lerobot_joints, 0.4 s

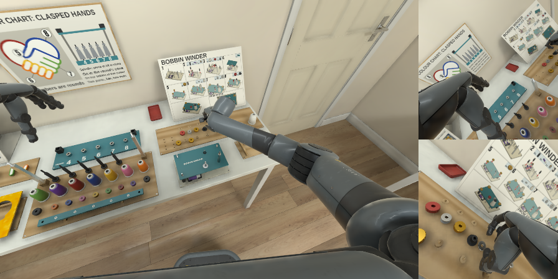R joints 49 23 -59 63 31 -47 42, 709 -62 19, 0 0 -100, 97 24 0, 16, tips 17 24 108, 26 68 109, 6 44 74, -13 40 66. L joints 3 57 22 131 59 -95 24, 480 400 324, 0 1 -100, -100 -1 0, 96, tips 17 13 122, 29 -106 123, 6 -107 125, -18 -107 121. Torso joints 704. Base. Head -5 52. Camera 126 -6 646, 61 -5 -79, -9 -100 0
{"right_j1.pos": 48.7, "right_j2.pos": 23.0, "right_j3.pos": -58.6, "right_j4.pos": 62.9, "right_j5.pos": 30.5, "right_j6.pos": -47.2, "right_j7.pos": 41.7, "right_grip.pos": 16, "right_thumb_x.pos": 17.1, "right_thumb_y.pos": 24.0, "right_thumb_z.pos": 107.6, "right_index_x.pos": 25.9, "right_index_y.pos": 68.4, "right_index_z.pos": 108.9, "right_middle_x.pos": 5.6, "right_middle_y.pos": 43.8, "right_middle_z.pos": 74.2, "right_ring_x.pos": -13.1, "right_ring_y.pos": 40.0, "right_ring_z.pos": 66.0, "left_j1.pos": 2.5, "left_j2.pos": 57.5, "left_j3.pos": 22.3, "left_j4.pos": 130.5, "left_j5.pos": 58.5, "left_j6.pos": -95.5, "left_j7.pos": 23.8, "left_grip.pos": 100, "left_thumb_x.pos": 16.9, "left_thumb_y.pos": 12.6, "left_thumb_z.pos": 122.0, "left_index_x.pos": 29.1, "left_index_y.pos": -106.0, "left_index_z.pos": 123.5, "left_middle_x.pos": 5.6, "left_middle_y.pos": -106.9, "left_middle_z.pos": 124.6, "left_ring_x.pos": -18.0, "left_ring_y.pos": -107.0, "left_ring_z.pos": 121.0, "t1.pos": 704.3, "forward.pos": 0.0, "left.pos": 0.0, "turn_left.pos": 0.0, "pan.pos": -4.9, "tilt.pos": 51.9}

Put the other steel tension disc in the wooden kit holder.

{"right_j1.pos": 44.3, "right_j2.pos": 30.8, "right_j3.pos": -55.2, "right_j4.pos": 84.5, "right_j5.pos": 27.7, "right_j6.pos": -59.7, "right_j7.pos": 46.3, "right_grip.pos": 16, "right_thumb_x.pos": 17.1, "right_thumb_y.pos": 24.1, "right_thumb_z.pos": 107.6, "right_index_x.pos": 25.5, "right_index_y.pos": 68.3, "right_index_z.pos": 108.9, "right_middle_x.pos": 5.6, "right_middle_y.pos": 43.9, "right_middle_z.pos": 74.2, "right_ring_x.pos": -13.3, "right_ring_y.pos": 39.9, "right_ring_z.pos": 66.2, "left_j1.pos": 2.5, "left_j2.pos": 57.5, "left_j3.pos": 22.4, "left_j4.pos": 130.7, "left_j5.pos": 58.6, "left_j6.pos": -95.6, "left_j7.pos": 23.8, "left_grip.pos": 100, "left_thumb_x.pos": 16.9, "left_thumb_y.pos": 12.6, "left_thumb_z.pos": 122.0, "left_index_x.pos": 29.1, "left_index_y.pos": -106.0, "left_index_z.pos": 123.5, "left_middle_x.pos": 5.6, "left_middle_y.pos": -106.9, "left_middle_z.pos": 124.6, "left_ring_x.pos": -18.0, "left_ring_y.pos": -107.0, "left_ring_z.pos": 121.0, "t1.pos": 704.2, "forward.pos": 0.0, "left.pos": 0.0, "turn_left.pos": 0.0, "pan.pos": -5.1, "tilt.pos": 51.9}
